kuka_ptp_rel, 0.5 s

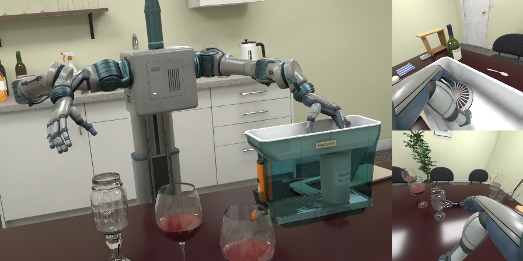R joints 135 96 54 113 50 70 -125, 550 -405 283, 31 40 -86, 75 -66 -3, 93, tips 15 -20 117, 22 114 113, 4 115 117, -12 115 114, -28 111 91. L joints 83 31 103 59 -113 -81 122, 785 233 228, 37 -26 -89, -55 -83 2, 70, tips 15 -5 122, 21 -91 122, 4 -90 123, -12 -89 119, -28 -99 100. Torso joints 795. Camera 1823 -589 572, -90 37 -23, 40 91 -8

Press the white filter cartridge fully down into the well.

R: PTP_REL {A1 -0.02, A2 -0.13, A3 -0.05, A4 -0.07, A5 0.03, A6 -0.06, A7 0.09}
R: GRIP(93.0)
L: PTP_REL {A1 -0.46, A2 -0.41, A3 -0.60, A4 -0.01, A5 0.02, A6 0.29, A7 0.75}
L: GRIP(62.8)
L: SET_thumb({thumb_x 0.1, thumb_y -2.7, thumb_z 0.0})
L: SET_index({index_x -0.1, index_y 3.0, index_z 0.4})
L: SET_middle({middle_x 0.0, middle_y 0.2, middle_z 0.0})
L: SET_little({little_x 0.2, little_y 13.5, little_z 7.0})
